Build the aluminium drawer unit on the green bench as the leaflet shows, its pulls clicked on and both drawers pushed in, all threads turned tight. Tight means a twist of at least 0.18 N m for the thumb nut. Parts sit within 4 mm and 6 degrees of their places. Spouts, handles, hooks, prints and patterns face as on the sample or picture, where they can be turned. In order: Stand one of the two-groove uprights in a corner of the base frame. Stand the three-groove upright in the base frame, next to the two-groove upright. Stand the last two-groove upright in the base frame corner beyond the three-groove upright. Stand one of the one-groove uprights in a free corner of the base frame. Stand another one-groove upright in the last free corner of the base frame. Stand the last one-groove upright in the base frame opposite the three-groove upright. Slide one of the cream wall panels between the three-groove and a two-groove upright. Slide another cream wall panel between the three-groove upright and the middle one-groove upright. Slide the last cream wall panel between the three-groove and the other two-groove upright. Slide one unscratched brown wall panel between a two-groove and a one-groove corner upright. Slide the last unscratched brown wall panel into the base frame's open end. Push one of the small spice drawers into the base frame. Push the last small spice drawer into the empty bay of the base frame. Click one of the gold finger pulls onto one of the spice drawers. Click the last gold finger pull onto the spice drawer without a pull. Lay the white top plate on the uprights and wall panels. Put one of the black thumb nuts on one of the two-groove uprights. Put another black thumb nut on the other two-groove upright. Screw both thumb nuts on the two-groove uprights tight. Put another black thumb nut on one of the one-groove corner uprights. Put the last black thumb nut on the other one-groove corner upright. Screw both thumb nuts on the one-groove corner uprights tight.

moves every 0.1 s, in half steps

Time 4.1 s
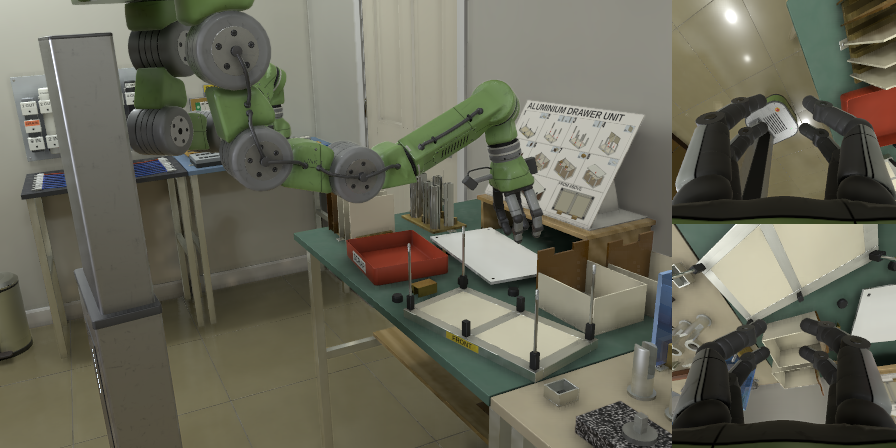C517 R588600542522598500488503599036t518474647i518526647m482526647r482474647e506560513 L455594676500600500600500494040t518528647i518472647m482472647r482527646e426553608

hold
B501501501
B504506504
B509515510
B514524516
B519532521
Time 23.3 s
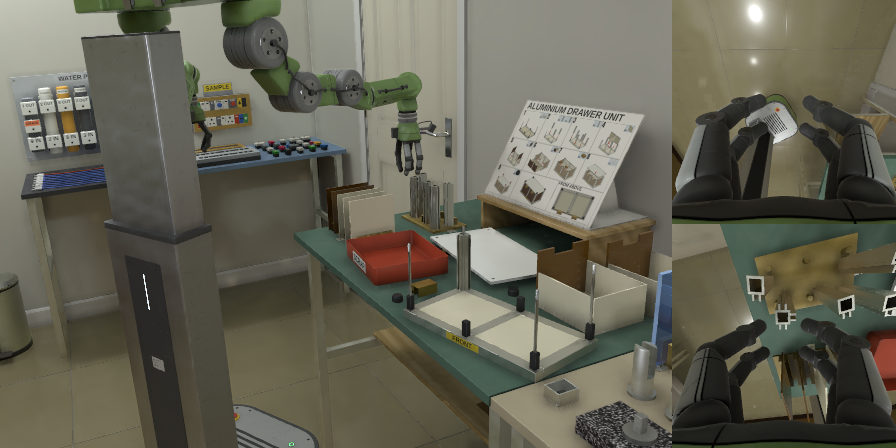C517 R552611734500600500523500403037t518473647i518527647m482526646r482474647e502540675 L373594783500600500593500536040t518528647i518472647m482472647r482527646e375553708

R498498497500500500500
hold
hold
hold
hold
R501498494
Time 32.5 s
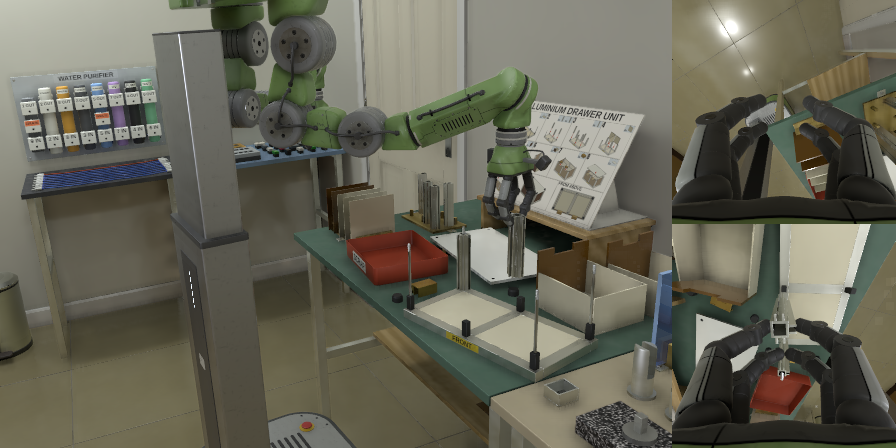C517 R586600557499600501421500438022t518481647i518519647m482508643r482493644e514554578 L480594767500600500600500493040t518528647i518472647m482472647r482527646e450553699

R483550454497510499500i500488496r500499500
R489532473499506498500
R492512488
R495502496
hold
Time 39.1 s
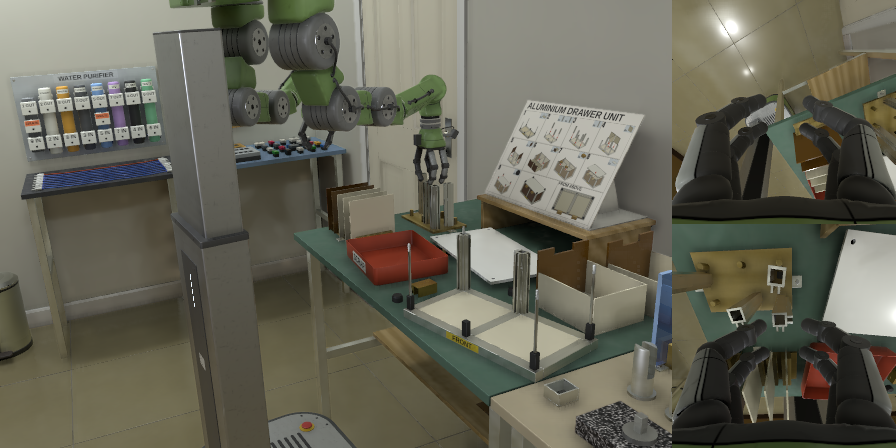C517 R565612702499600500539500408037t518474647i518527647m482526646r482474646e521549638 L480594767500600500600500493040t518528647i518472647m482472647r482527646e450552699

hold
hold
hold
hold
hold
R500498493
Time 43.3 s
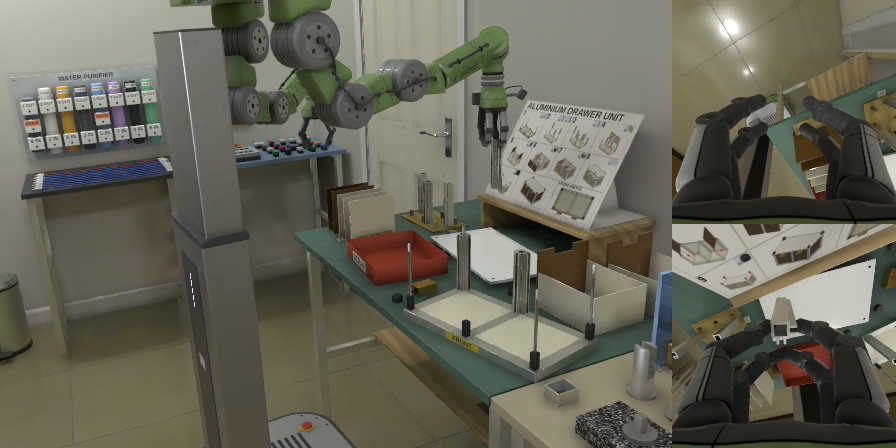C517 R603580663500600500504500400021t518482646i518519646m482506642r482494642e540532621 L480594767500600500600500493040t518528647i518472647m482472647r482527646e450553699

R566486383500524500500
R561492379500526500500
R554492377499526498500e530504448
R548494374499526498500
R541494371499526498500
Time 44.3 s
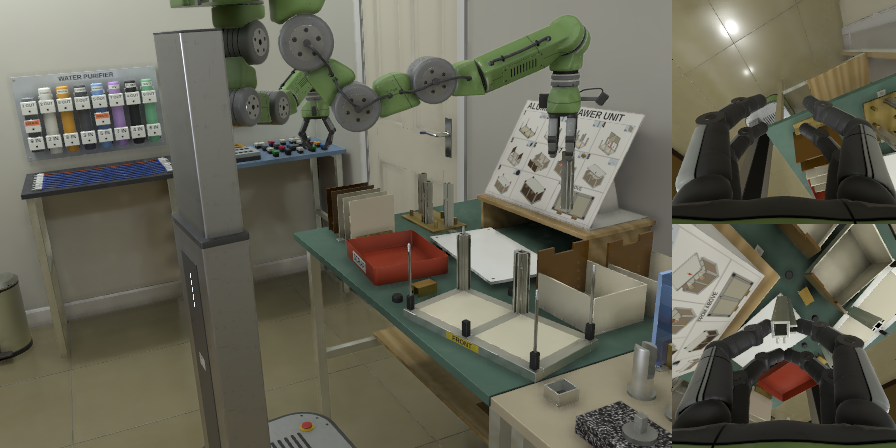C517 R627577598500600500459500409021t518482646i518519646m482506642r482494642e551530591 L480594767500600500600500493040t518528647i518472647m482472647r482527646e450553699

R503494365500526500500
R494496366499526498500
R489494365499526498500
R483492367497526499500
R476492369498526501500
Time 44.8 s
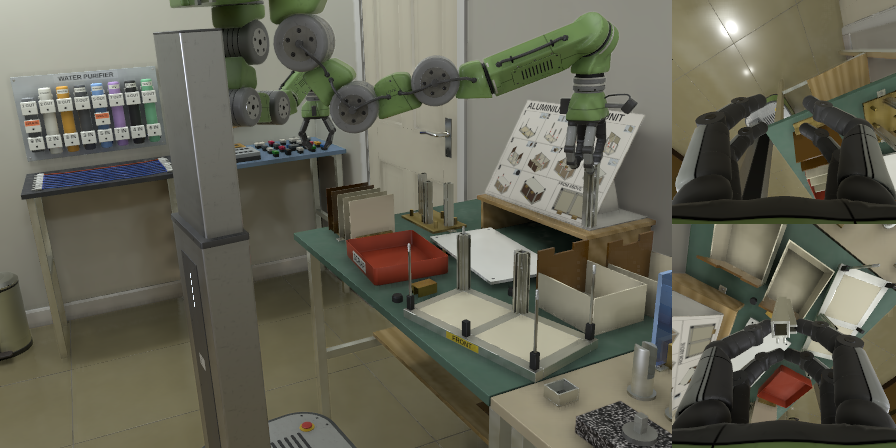C517 R626576566500600501441501419021t518482646i518519646m482506642r482494642e551529575 L480594767500600500600500493040t518528647i518472647m482472647r482527646e450553699

R469494369500524500500
R463494370500524500500
R458496377497524499500
R457498387497524499500
R461502410499520498500
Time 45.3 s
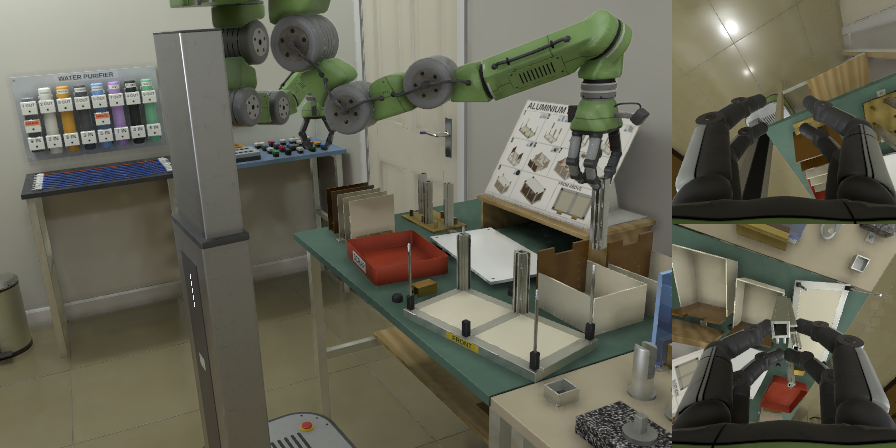C517 R617575530500600500423500436021t518482646i518519646m482506642r482494642e547528560 L480594767500600500600500493040t518528647i518472647m482472647r482527646e450553699

R470502434500514500500
R480504463498508501500
R490502485
R496500498
hold
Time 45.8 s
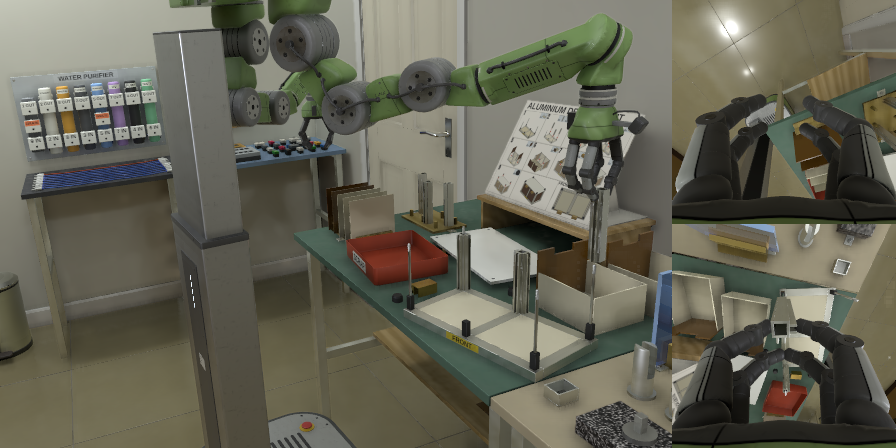C517 R613576521500600500419500441021t518482646i518519646m482506642r482494642e545529555 L480594767500600500600500493040t518528647i518472647m482472647r482527646e450553699

hold
hold
hold
R496498501
hold
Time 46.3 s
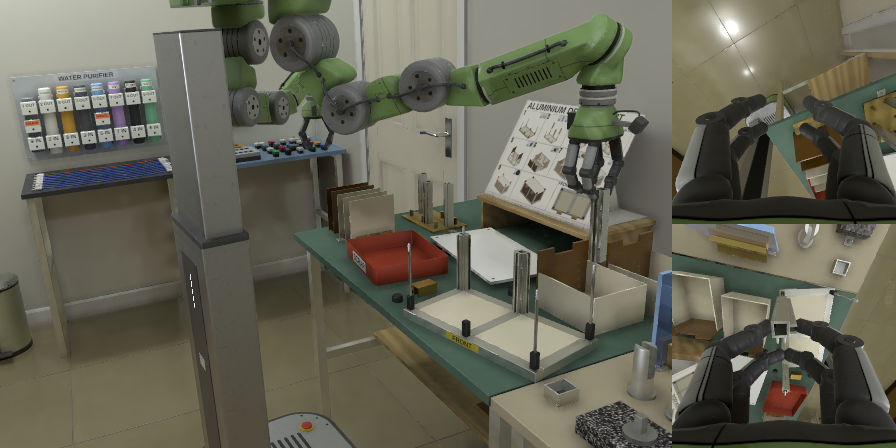C517 R613576521500600500419500441021t518482646i518519646m482506642r482494642e545529555 L480594767500600500600500493040t518528647i518472647m482472647r482527646e450553699

R492500506
R488502508
R490504507
R494504502
R496514501
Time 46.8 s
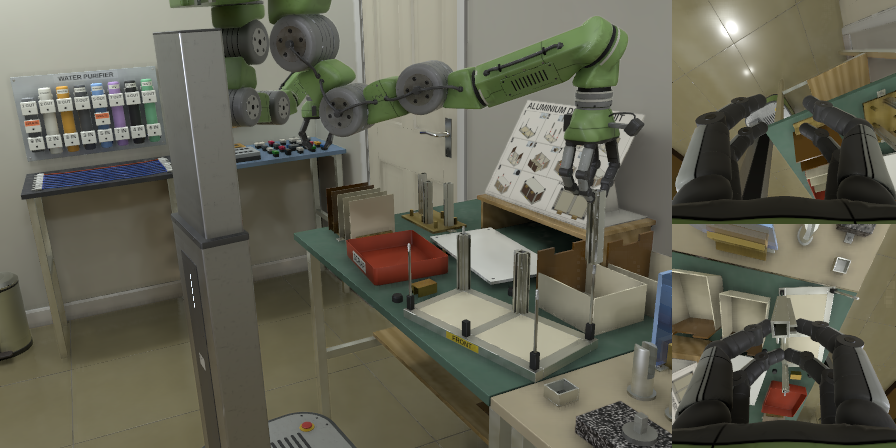C517 R612577522500600500419500441021t518482646i518519646m482506642r482494642e544530556 L480594767500600500600500493040t518528647i518472647m482472647r482527646e450553699

R497522499
R498530501
R498538501
R497564499502500499500
R497586499
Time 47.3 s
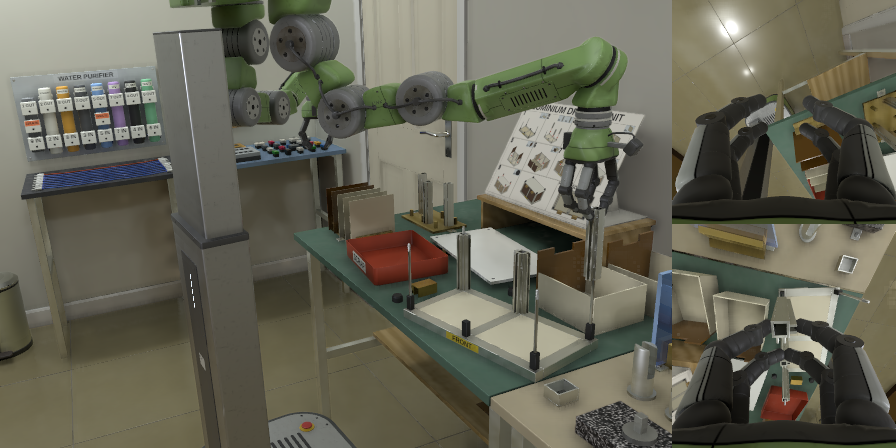C517 R612587521500600500419500441021t518482646i518519646m482506642r482494642e544537556 L480594767500600500600500493040t518528647i518472647m482472647r482527646e450553699

R497594499
R498582501500502500500
R498554501
R498526501500500500500
R497506499
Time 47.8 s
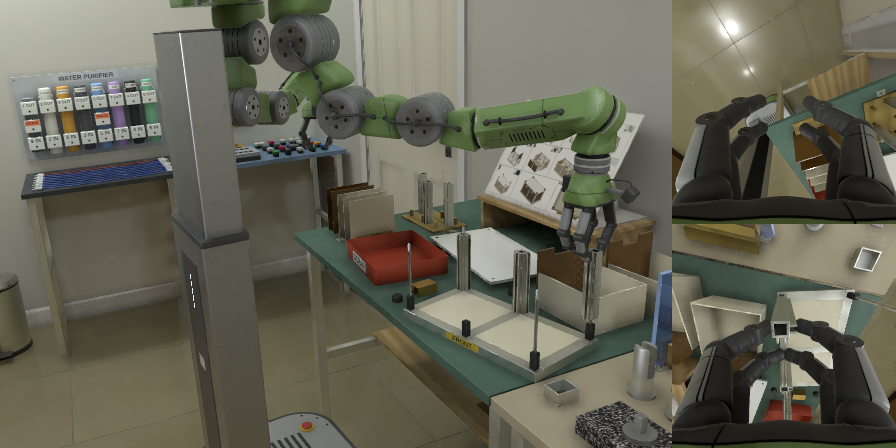C517 R612605521499600501419500442021t518482646i518519646m482506642r482494642e544545556 L480594767500600500600500493040t518528647i518472647m482472647r482527646e450553699

R496500501
hold
hold
hold
hold
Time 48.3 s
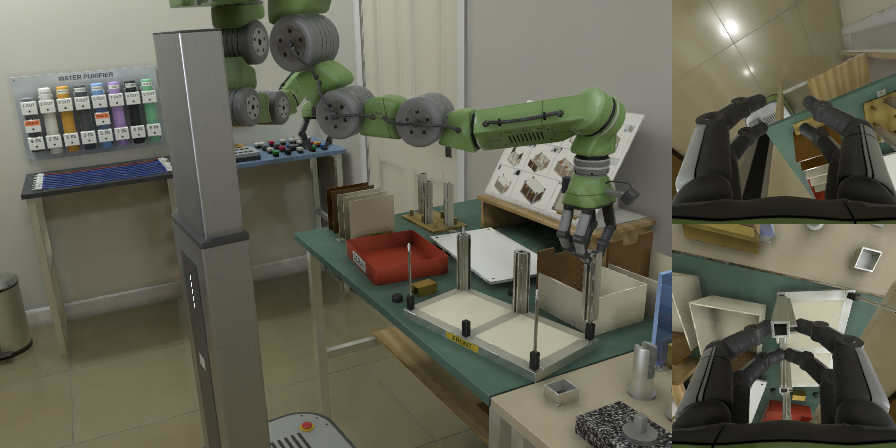C517 R612606521499600501419500442021t518482646i518519646m482506642r482494642e544546556 L480594767500600500600500493040t518528647i518472647m482472647r482527646e450553699

R497498502
R496496505
hold
hold
hold
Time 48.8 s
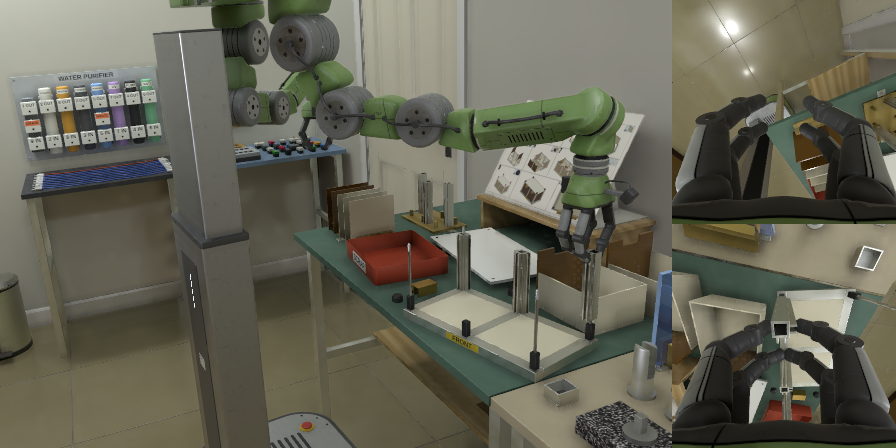C517 R612606522499600501419500442021t518482646i518519646m482506642r482494642e543546556 L480594767500600500600500493040t518528647i518472647m482472647r482527646e450553699

R498502497
R499506496
R499508496
R499510498
R497510499
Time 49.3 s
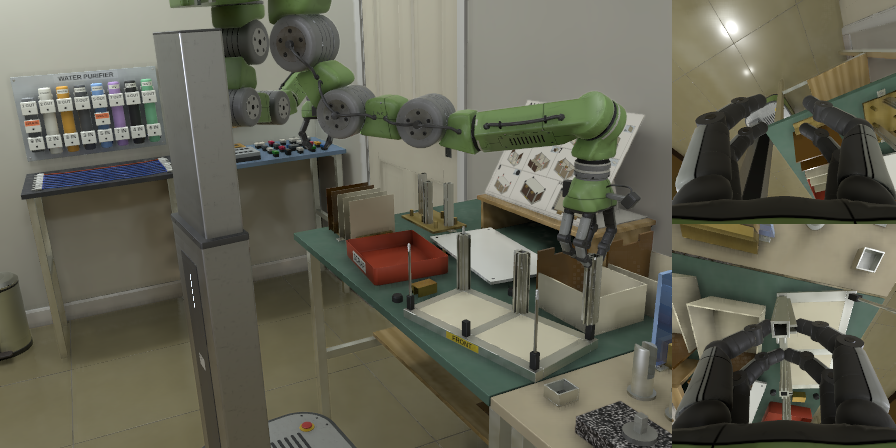C517 R612608521499600501419500442021t518482646i518519646m482506642r482494642e544546556 L480594767500600500600500493040t518528647i518472647m482472647r482527646e450553699

R495510503i500481492r500505497
R497510502
R498510501
R497506499t500513495i500480492m500494497r500506497
Rt500514495m500493497r500507497
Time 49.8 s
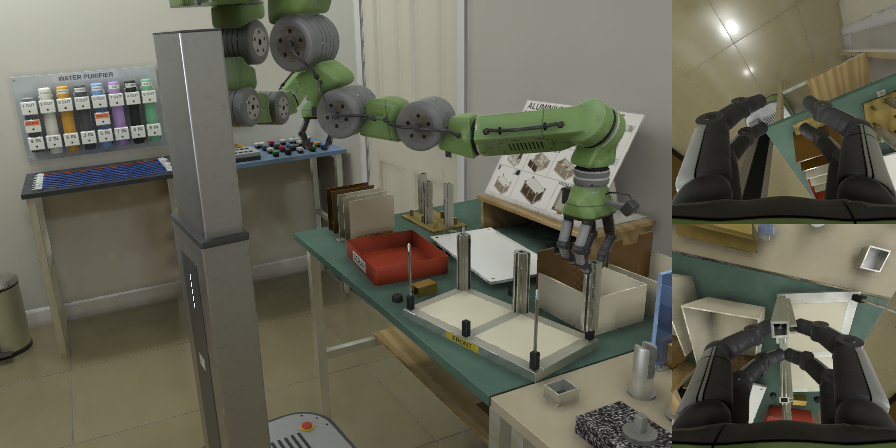C517 R612611521499600501419500442021t518482646i518519646m482506642r482494641e544548556 L480594767500600500600500493040t518528647i518472647m482472647r482527646e450553699

Ri500479491
hold
R497500502t500513495i500480492m500494498
R497508502i500481492m500495498r500506498
R497516502498502501500
R498520501
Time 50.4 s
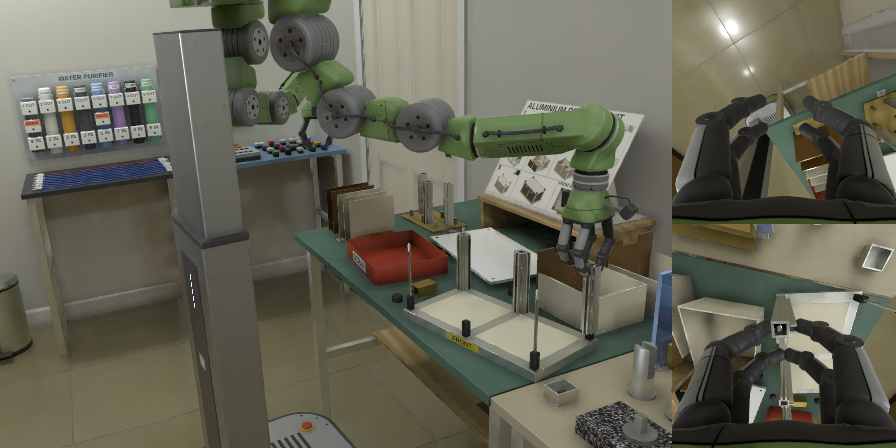C517 R612613521499600501418499442021t518482646i518519646m482506642r482494642e544548556 L480594767500600500600500493040t518528647i518472647m482472647r482527646e450553699

R498518501t500512496i500482493m500496498r500504498
R497514499t500511496i500483493
R497508499499500498500m500497499
R496504501i500484494r500503499
R496504501t500508497i500488496m500498499r500502499
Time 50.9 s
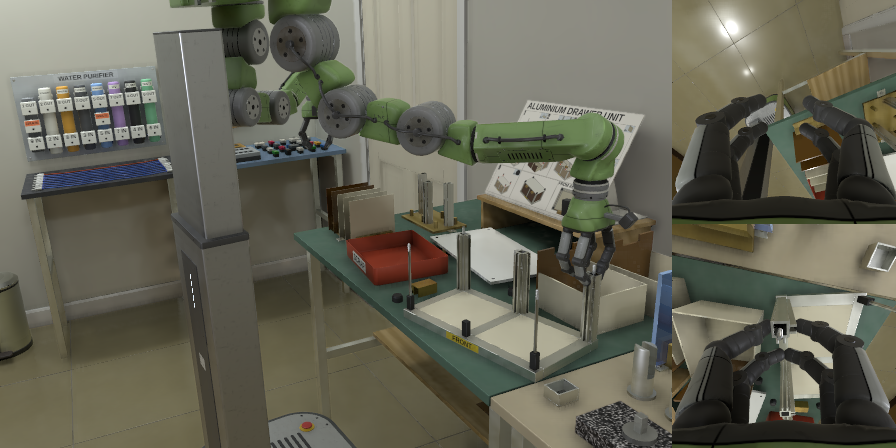C517 R612617521499600500418499442021t518482646i518519646m482506642r482494642e544550556 L480594767500600500600500493040t518528647i518472647m482472647r482527646e450553699

Rt500503499i500496499m500499500r500501500
R496500501t500499500i500501500m500501500r500499500
R496498501t500499500i500501500r500499500
R497496499t500498500i500502500m500502500r500498500
R500482500t500498500i500502500m500502500r500498500
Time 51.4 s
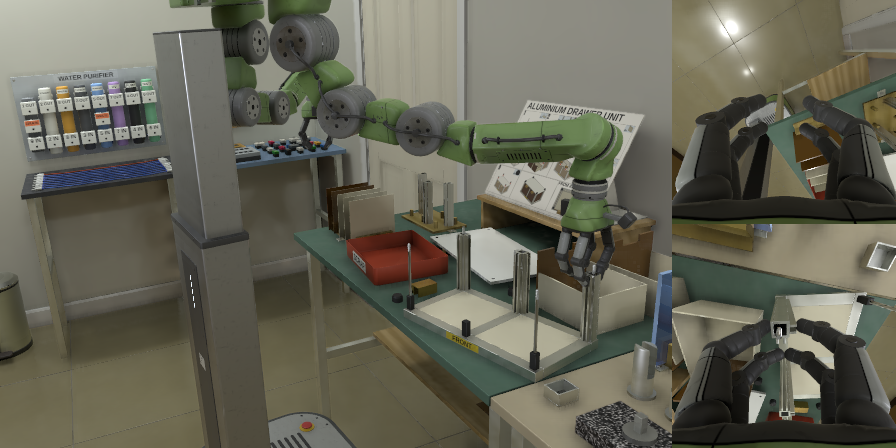C517 R612617521499600500418499442026t518479646i518521646m482508642r482492643e544550556 L480594767500600500600500493040t518528647i518472647m482472647r482527646e450553699

R498468501t500494500i500506500m500509501r500492501
R500450507500502500500i500506500m500514503r500486503
R504442517500504500500i500503500m500514503r500486503
R516444538502508499500m500510502r500489502
R526454560502514499500m500506501r500494501
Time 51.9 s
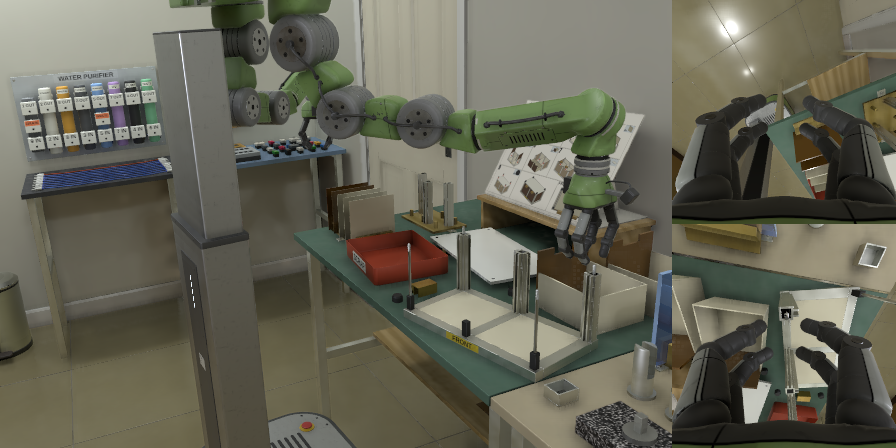C517 R614605525500600500416500445037t518473646i518526646m482523645r482477646e544546558 L480594767500600500600500493040t518528647i518472647m482472647r482527646e450553699

R539466587502522496500m500503501
R546476607502526496500t500503500i500498500m500499501r500501501
R546480621504528495500t500503499i500495499m500496499r500504499
R542480626504530495500t500514496i500480494m500481494r500520494
R536482628506530494500t500501500i500500501m500499500r500501500
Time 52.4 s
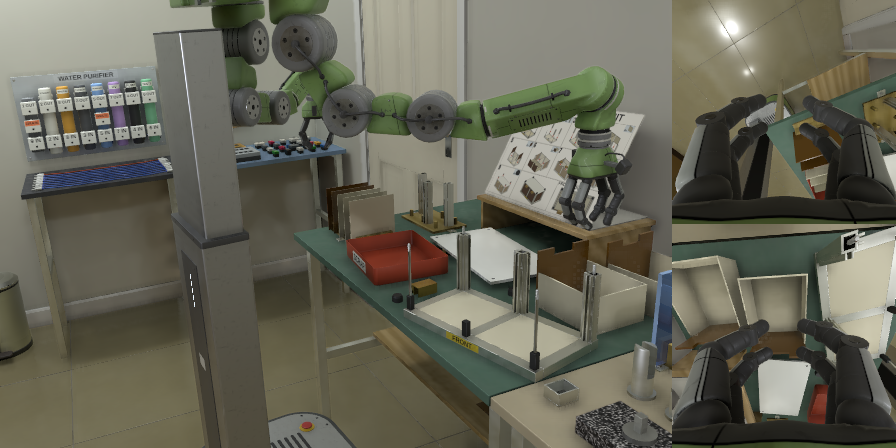C517 R625599552503600502406504466024t518479645i518519645m482519645r482481645e549546570 L480594767500600500600500493040t518528647i518472647m482472647r482527646e450553699

R530480630507530496500t500509498i500489497m500488497r500512497
R522480630507530496500t500495502i500508503m500508503r500491503
R516480631505528497500
R510482633505528497500t500494502
R505482632507530496500
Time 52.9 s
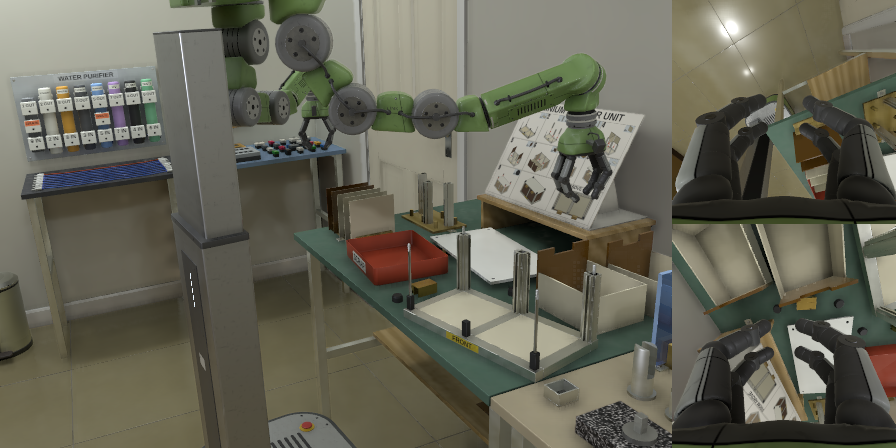C517 R632595582507600504401507489026t518479646i518521646m482520646r482479646e551547585 L480594767500600500600500493040t518528647i518472647m482472647r482527646e450553699

R497482632507530496500
R492482631507528496500
R487482632507528496500
R480484632508528497500
R472488630508528497500
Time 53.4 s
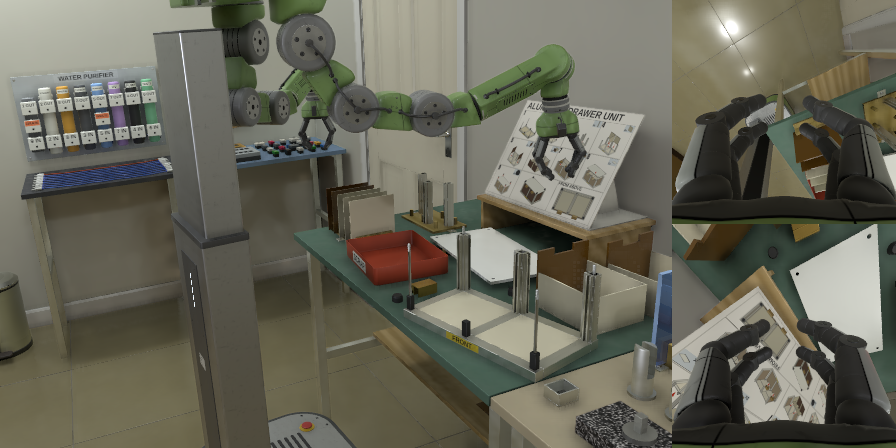C517 R630591621512599507402511518029t518477647i518522647m482522646r482477646e550549600 L480594767500600500600500493040t518528647i518472647m482472647r482527646e450553699

R468490628508528497500
R461494625508528497500
R455496627509528499500
R449500624509528499500
R444500620511528498500
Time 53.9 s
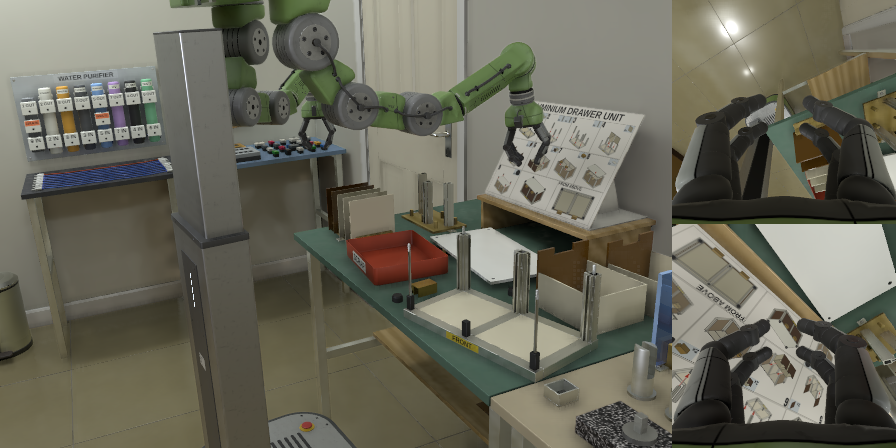C517 R621589654516598509410511542029t518477647i518522647m482522646r482477646e544551615 L480594767500600500600500493040t518528647i518472647m482472647r482527646e450553699

R439502616511528498500
R434508612509528499500
R429516609509528499500
R426524605509526499500
R421532601509526499500
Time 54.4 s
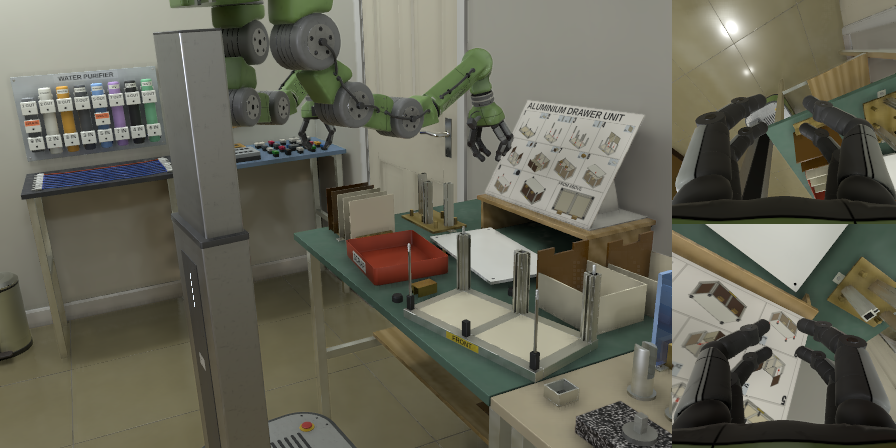C517 R606592681520597511422509562029t518477647i518522647m482522646r482477646e535555628 L480594767500600500600500493040t518528647i518472647m482472647r482527646e450553699

R418536596511526498500
R412542591511526498500
R410542588512526499500
R411540582510524500500
R412538574510522500500
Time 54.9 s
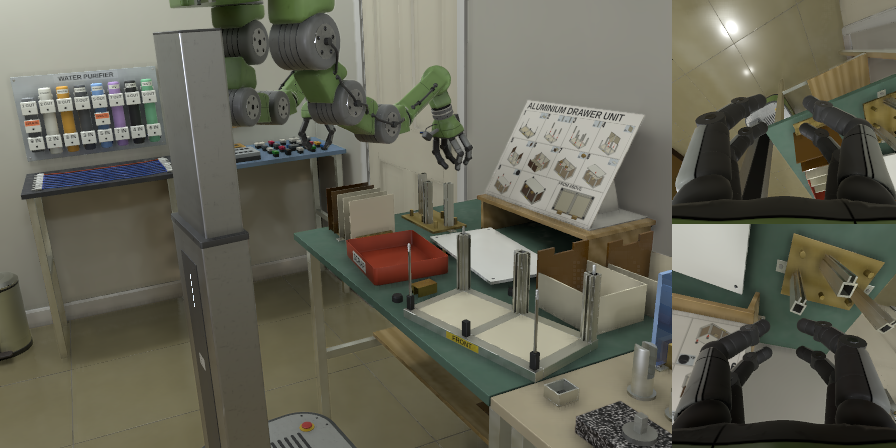C517 R582603709525596514440504580029t518477647i518522647m482522646r482477646e522559638 L480594767500600500600500493040t518528647i518472647m482472647r482527646e450553699

R424534559509520499500
R440528543507516500500
R462518526
R481510511503504501500
hold
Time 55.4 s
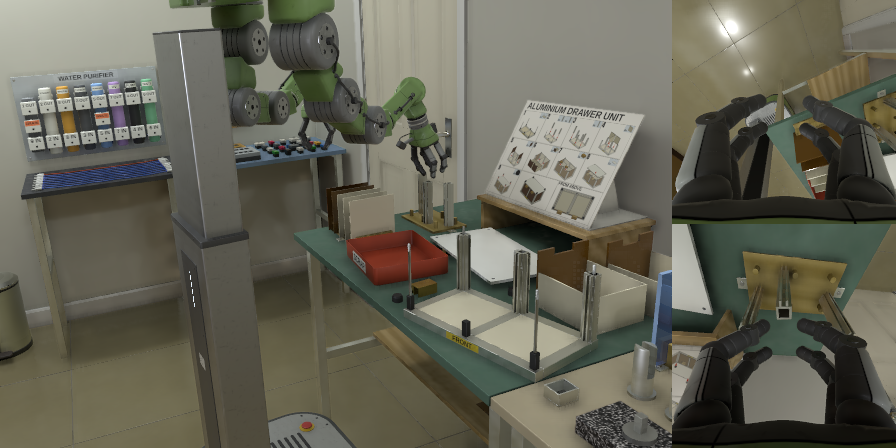C517 R569610720527595515450501587029t518477647i518522647m482522646r482477646e516560642 L480594767500600500600500493040t518528647i518472647m482472647r482527646e450553699

hold
hold
hold
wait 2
R499498496
R500498493
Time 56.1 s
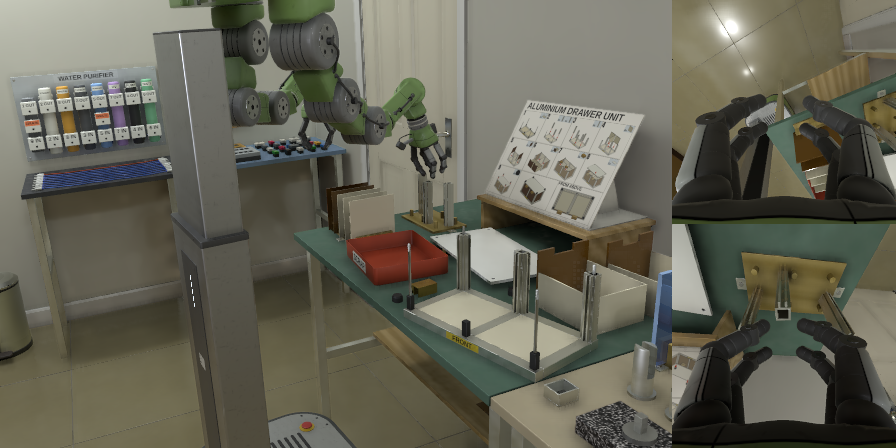C517 R568610720527595515450500587029t518477647i518522647m482522646r482477646e515560642 L480594767500600500600500493040t518528647i518472647m482472647r482527646e450553699

hold
hold
hold
R499504498
R499510498
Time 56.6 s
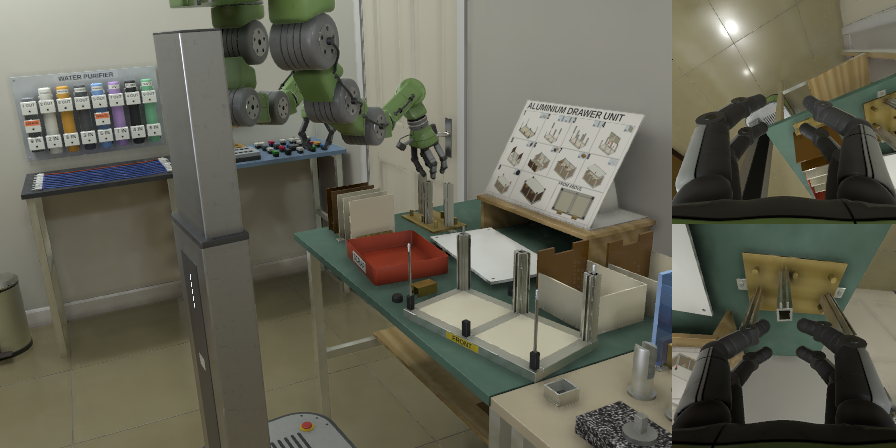C517 R569611719527595515450500587029t518477647i518522647m482522646r482477646e515561642 L480594767500600500600500493040t518528647i518472647m482472647r482527646e450553699

R499518498
R499522498
R498524497
R498522497
R498516497
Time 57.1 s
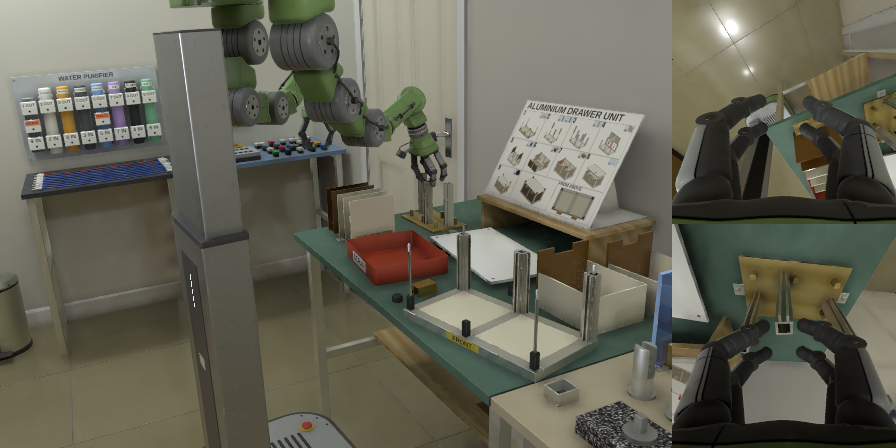C517 R569617719527595515450501587029t518477647i518522647m482522646r482477646e515562642 L480594767500600500600500493040t518528647i518472647m482472647r482527646e450553699

R499508498t500503500i500497500m500498500r500502500
Rt500505500i500495500m500496500r500508500
R499500498t500505500i500495500m500496500r500509500
R499500498t500505500i500495500m500496500r500505500
Rt500505500i500495500m500496500r500504500
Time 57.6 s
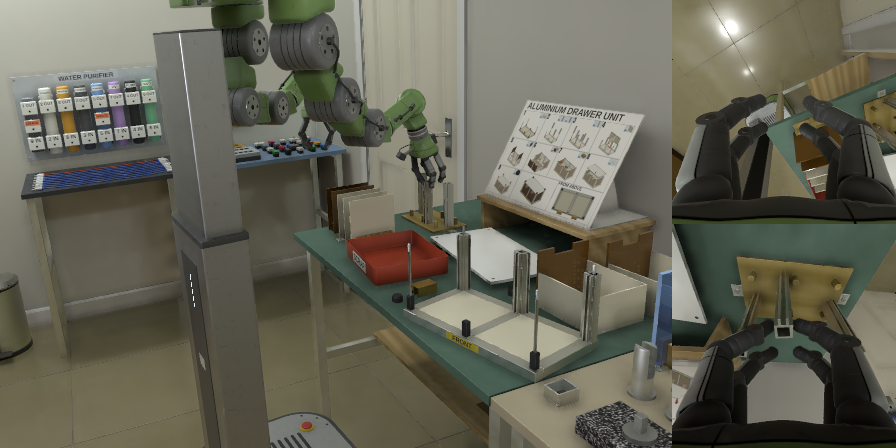C517 R568618720527595515450500587017t518484647i518517647m482518646r482485646e515562642 L480594767500600500600500493040t518528647i518472647m482472647r482527646e450553699

R499498496m500496500
R499496496t500501499i500498499m500499500r500501500
R499486496t500511495i500482492m500485494r500515493
R498472497t500521490i500470484m500473486r500527485
R498450497t500523488i500468482m500473484r500527484
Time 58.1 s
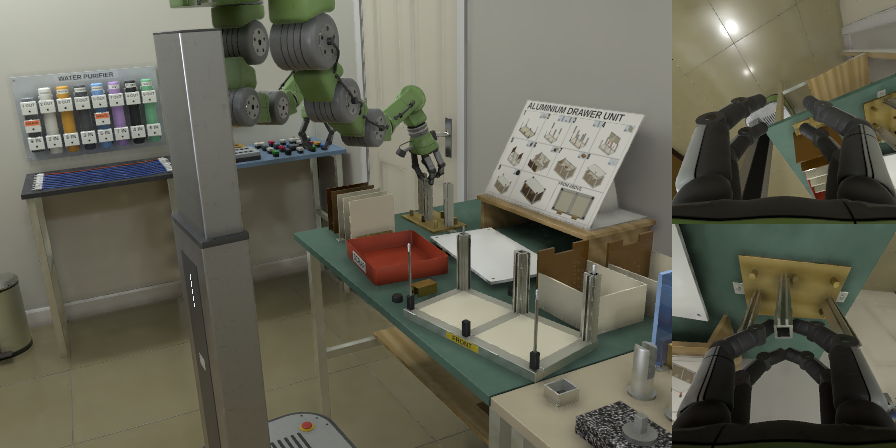C517 R568615719527595515450500587013t518486646i518515646m482506642r482496642e515562642 L480594767500600500600500493040t518528647i518472647m482472647r482527646e450553699

R498430497t500522489i500470484m500481489r500519489
R499408498t500520491i500471486m500483491r500517491
R501398497t500519491i500472486m500484492r500516492
R501394497500502500500i500473487
R503402493t500518492m500485493r500515493
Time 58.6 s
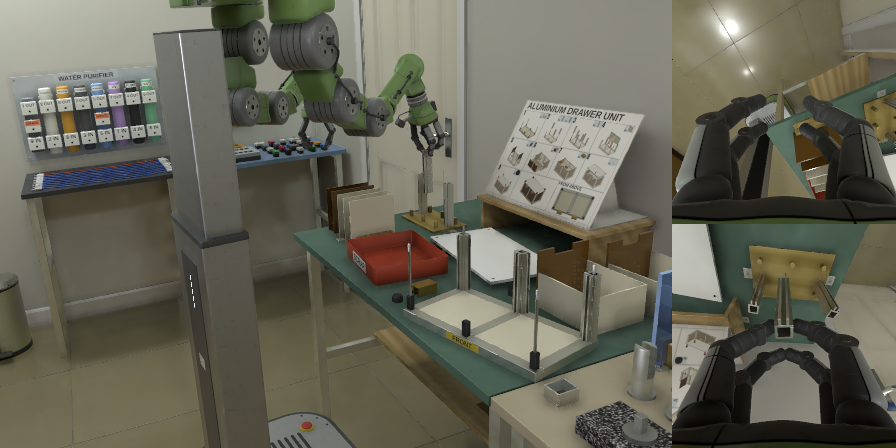C517 R569591719527595516451500587013t518486646i518515646m482507643r482496642e516556644 L480594767500600500600500493040t518528647i518472647m482472647r482527646e450553699

R513420484501506502500i500474488m500486493r500514493
R531440472501512504500t500517492i500475488
R554462451503522508500t500517493i500476490m500487494r500512494
R573478434504530509500t500516493i500477490m500488494
R587490415505536511500r500511494
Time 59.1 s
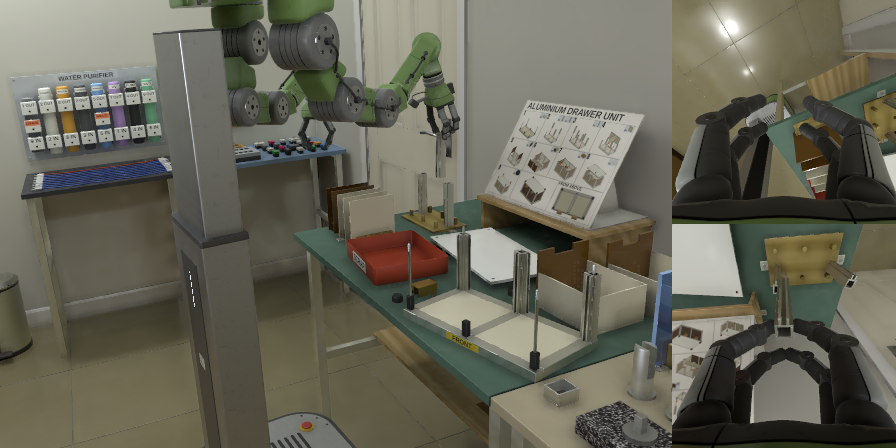C517 R581580709524596513466495594013t518486646i518515646m482507643r482496643e523550643 L480594767500600500600500493040t518528647i518472647m482472647r482527646e450553699

R593494406505538514500t500515494i500478491m500489495r500510495
R590496398505540514500t500514494i500479491m500490495r500509495
R586494396503540512500i500480492m500491496r500508496
R580494390502542511500t500513494i500481492m500492496
R576492388502542511500t500512495i500482493m500493497r500507497
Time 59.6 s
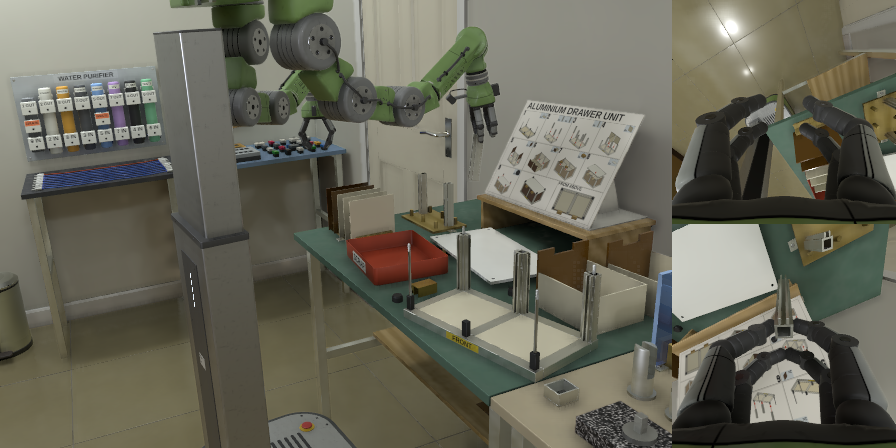C517 R604579682517598510503490599014t518486646i518515646m482507643r482496643e537548632 L480594767500600500600500493040t518528647i518472647m482472647r482527646e450553699

R571494384502542511500
R566494380502542511500m500493497r500506497
R560494378500542510500i500483493
R556494375500544510500
R549494373500544510500
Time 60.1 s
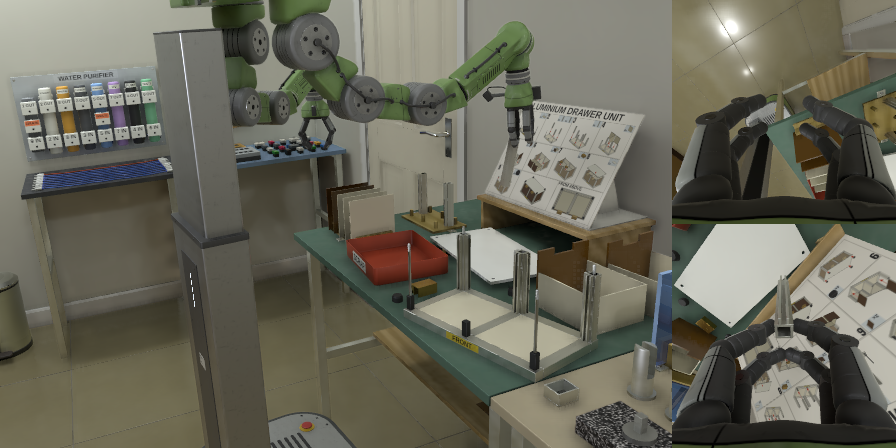C517 R620578651511599506541490591014t518486646i518515647m482507643r482495643e548546618 L480594767500600500600500493040t518528647i518472647m482472647r482527646e450553699

R541496371500542510500
R535494370498544508500t500511495m500494497
R530494369497544507500t500511496r500506498
R523494366496544508500
R518494365497544509500r500506497
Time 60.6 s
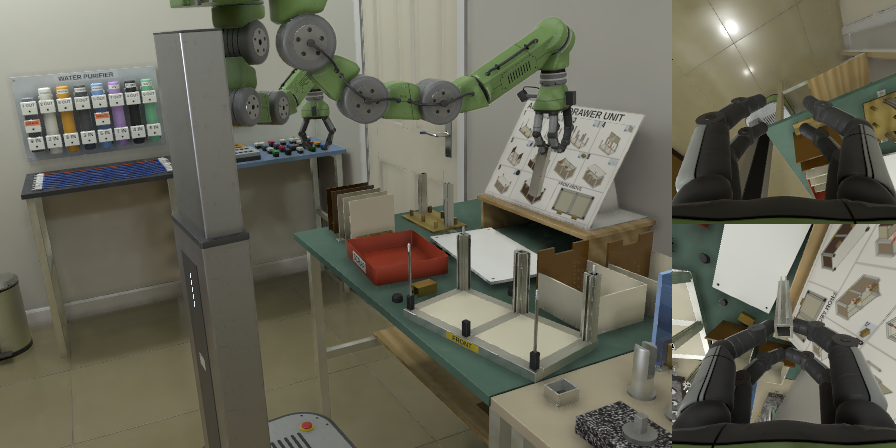C517 R628577617504600501573496568014t518485647i518515647m482507643r482495643e555543603 L480594767500600500600500493040t518528647i518472647m482472647r482527646e450553699

R511494367496544508500
R504494367494544506500t500511496i500485494m500495498r500505498
R496494365494544506500t500510496m500496498r500504498
R490494364493546507500i500486495
R484494366493546507500m500496499r500503499
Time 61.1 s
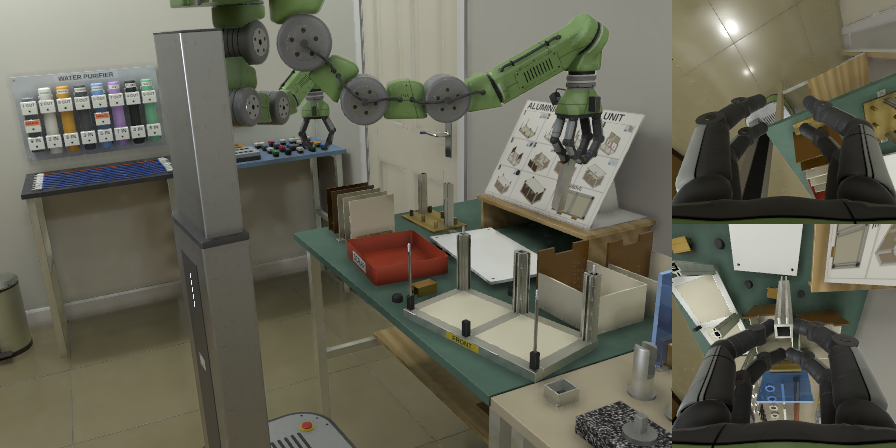C517 R629576582497600496594504533014t518485647i518515647m482508643r482495643e557539587 L480594767500600500600500493040t518528647i518472647m482472647r482527646e450553699

R478494368492546506500t500509496i500487495m500497499
R470494370492544506500
R464494372492546506500r500502499
R458494374491546504500r500503499
R451494374489546505500
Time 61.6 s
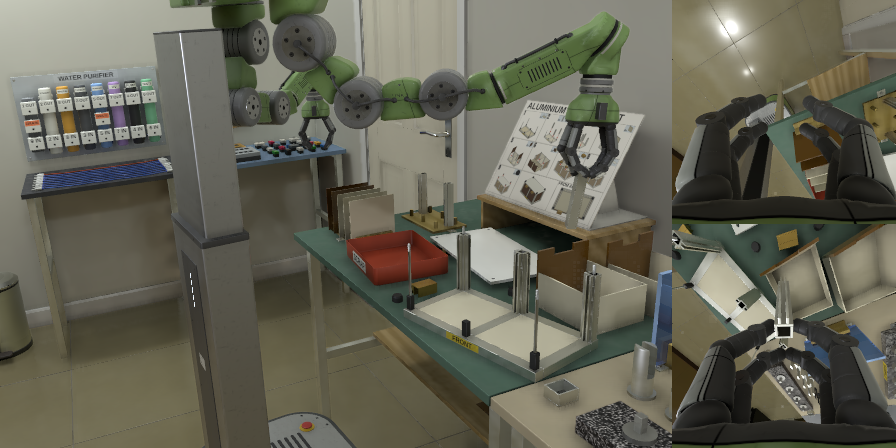C517 R620575549490599492599509492014t518485647i518516647m482508644r482495643e555536571 L480594767500600500600500493040t518528647i518472647m482472647r482527646e450553699

R444494378489546505500t500510496i500485494m500495498r500504498
R439494382488546503500
R433494383487546502500
R428494387485546503500
R422494391485546503500
